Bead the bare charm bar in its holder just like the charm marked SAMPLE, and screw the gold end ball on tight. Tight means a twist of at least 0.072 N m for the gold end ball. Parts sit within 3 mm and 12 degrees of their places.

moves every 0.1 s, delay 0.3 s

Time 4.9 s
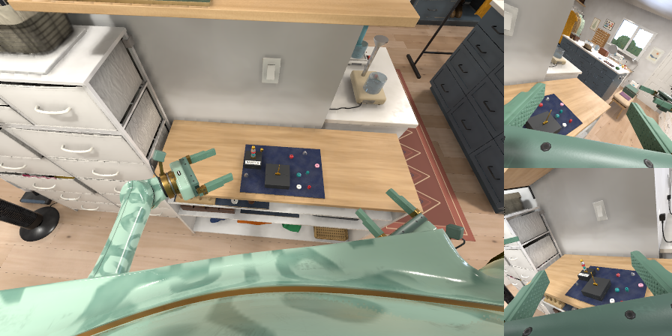C558 R581632304450507586587508549110e578597199 L481624331588506547547475415110e426612233

hold
B502497498
B507488493
B513476485
B519464478
B523455473
B526448470
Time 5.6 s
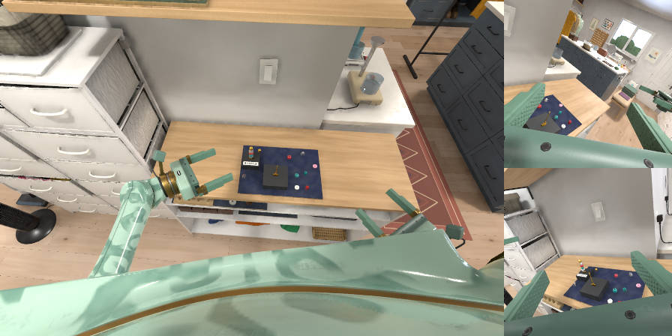C558 R582631304450507586587507549110e579597200 L481624331588506547547475415110e427612233

B528445468
B528446467
B527449469
B524454473
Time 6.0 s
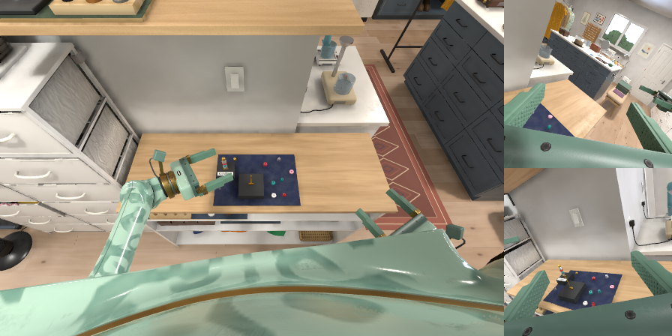C558 R581632304450507586587508549110e576597198 L481624331588506547547475415110e423612230

B519463478
B514473484
B508486491
hold
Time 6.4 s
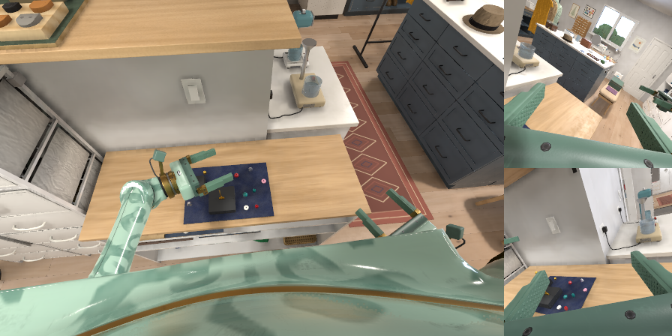C558 R581632303450507586587508550110e576597197 L481624330588506547547474415110e423612230

hold
hold
hold
hold
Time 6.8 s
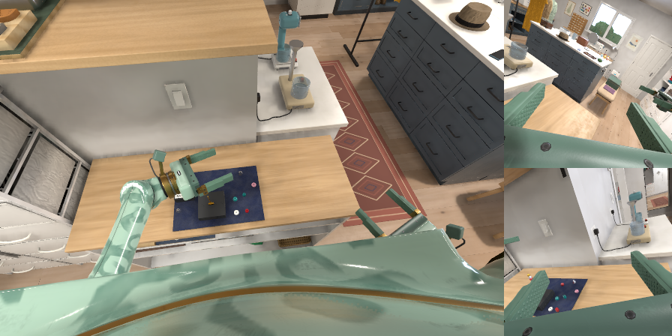C558 R581632304450507586586508550110e578597199 L481624331588506547547475415110e426612233

hold
hold
hold
hold
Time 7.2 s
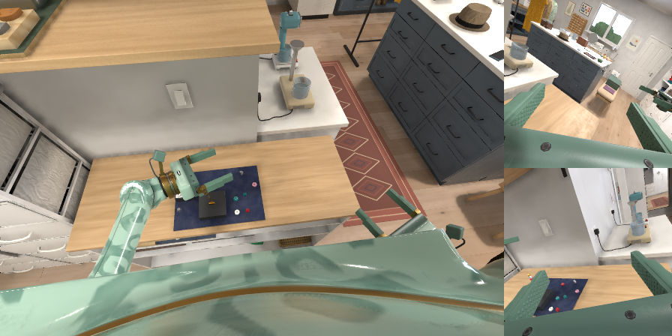C558 R581632304450507586587508549110e578597199 L481624331588506547547475415110e425612233

hold
R501500500
R500499500 L500499500
Re500503498 Le498504500
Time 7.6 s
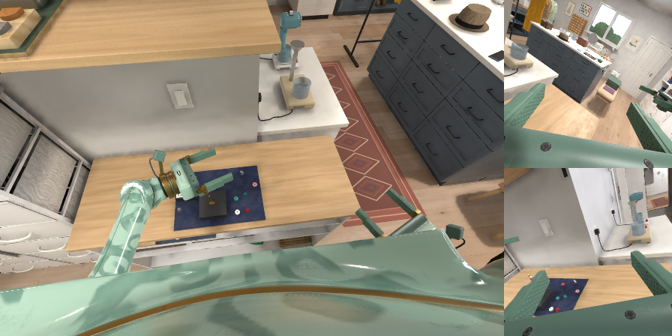C558 R581632304450507586587508550110e578597199 L481624331588506547547475415110e426612233

Re501506497 Le497508499
Re501507496 Le497510499
Re501507496 Le497511500
R501499500e501509495 Le496513500
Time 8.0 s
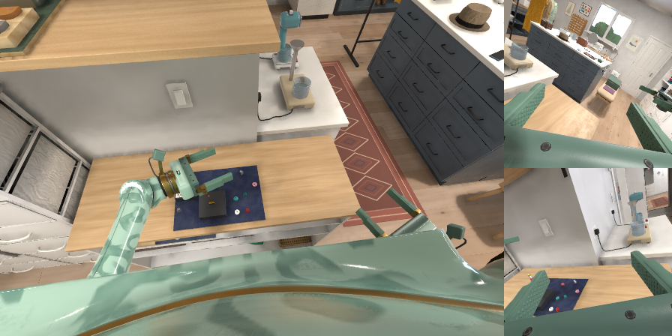C558 R581631304450507586587508550110e578596199 L481623331588506547547475415110e426612233

Re502510494 Le495515500
Re502511494 L500499500e494516501
Re502512494 Le494517501
Re502513494 Le494518502
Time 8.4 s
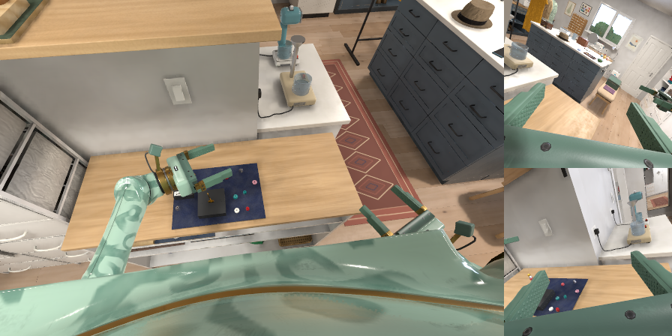C558 R581625304450507586586508550110e579594197 L481617330588506547547474415110e424611233

R501499500e502514494 Le493519502
Re503514494 Le493519503
Re503513494 Le493519504
R500499500e503514494 Le493519505
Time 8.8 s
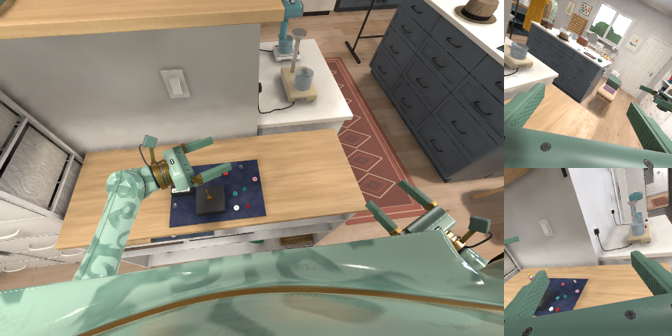C558 R581617304450507586586508550110e580591194 L481609330588506547547475415110e422610233

Re503514495 L500499501e493519505
Re503514495 Le494519506
R500499500501501500500e503514495 Le494519506
Re503514495 Le493519506
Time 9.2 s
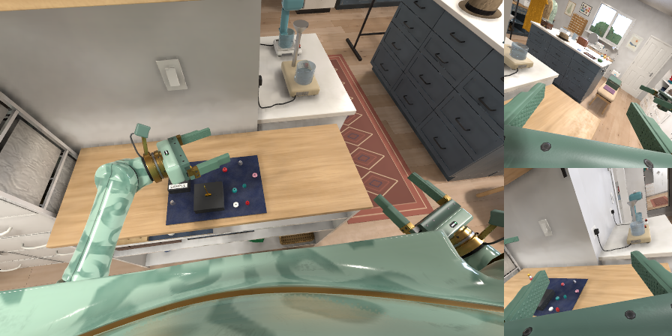C558 R582608303450507586586508550110e581588191 L481600330588507547547475415110e419609234

Re503515497 Le493519507
R501500499e504515497 Le494519508
Re505514497 Le494519508
Re504513498 Le495516507
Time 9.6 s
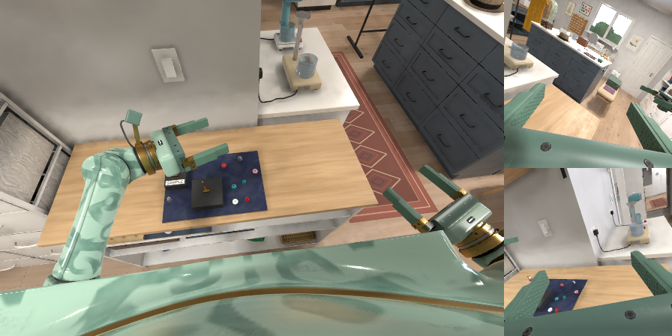C558 R581599303450507587587507549110e583585188 L481591330588507547547475415110e416608236

Re503511499 Le496513506
Re502509499 Le496510505
Re502507500 L500500500e497509504
Le498507503
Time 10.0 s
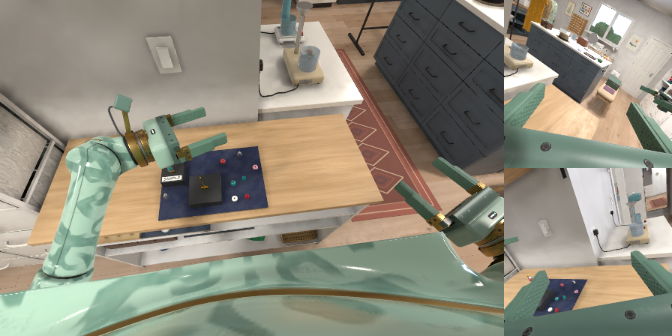C558 R582590302450507586587507549110e585582186 L481582329588507547547474415110e413608239

R500501500 L500501500
hold
hold
hold
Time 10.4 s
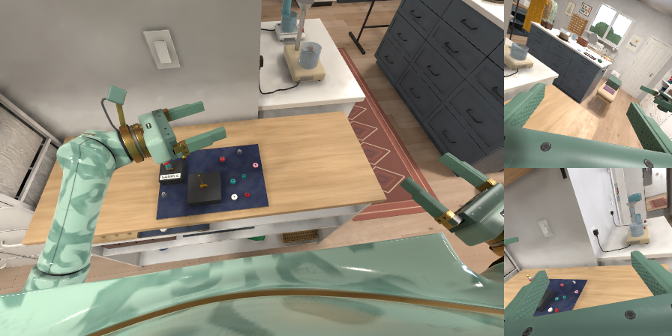C558 R582586301450507586587507549110e586581185 L481578328588506547547474415110e412607241

R500501500e500504500 L500501500e494502501
R500506500e499510501 L500506500e475498504
R500514500e497517502 L500514500e460496507
R499521501e496522502 L499521501e460497508
R499526501e495524503 L499527501e466500507
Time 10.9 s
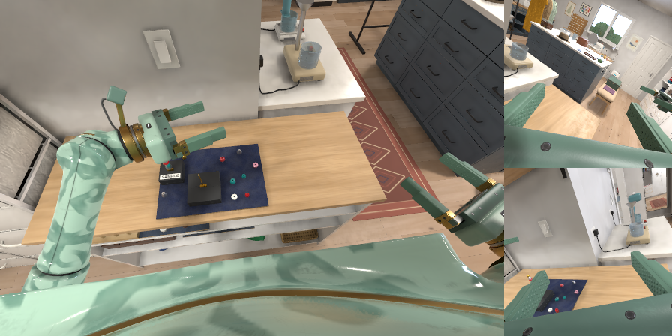C558 R582586301450507586587507549110e586581185 L481578328588506547547475415110e411607241

R500525500e495523502 L499526500e473502506
R501522499e496521502 L500522499e479505507
R500520499e497520501 L500519499e482505508
R500518500e497520502 L500517500e482504509
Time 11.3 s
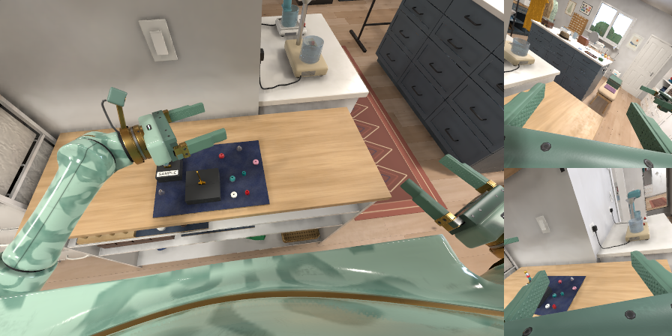C558 R582587300450507586587507549110e584582185 L481579327588507547547474415110e396599244

R500512500e498518501 L500511500e482501511
Le486495508
hold
L500499499501500500500
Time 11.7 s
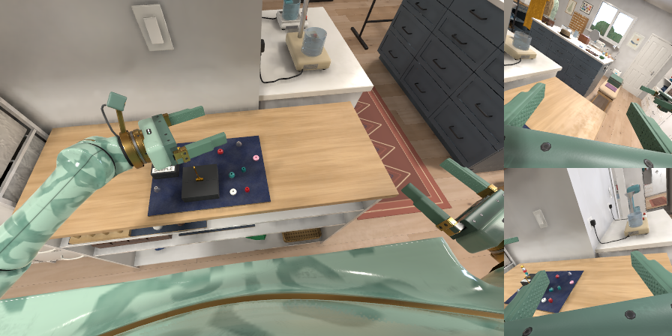C558 R582587299450507586587507549110e582582184 L482579326588507547547474415110e387591246

hold
hold
R483510513499496498460
R466520525498492496460
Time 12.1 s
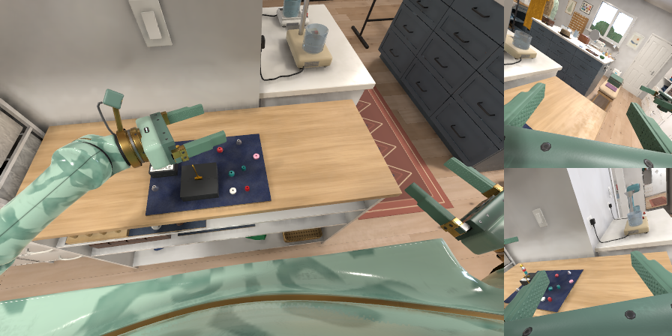C558 R582586298450507586587507549110e582582184 L482578325588506547547475415110e384588247

R459524529497491495460
R459524529496491494461
R459523528496490494500 L500500500
R459523528497490494500
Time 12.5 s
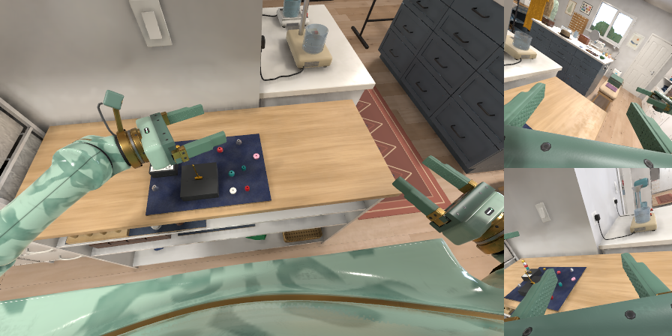C558 R575590304446509583584506554072e587585188 L482578325588506547547475415110e384588247

R460524528497491494500e518518545
R460524528496491494500e511519548
R459524528496490494500
R460524528496490494500
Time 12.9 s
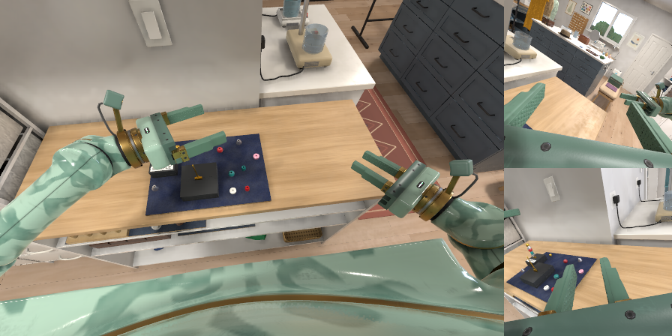C558 R557600316435518574576502565033e598591204 L482578325588506547547475415110e384588247

R460524528496491494500
R460524528497491494500
R460524528497490494500
R460524528497490493500
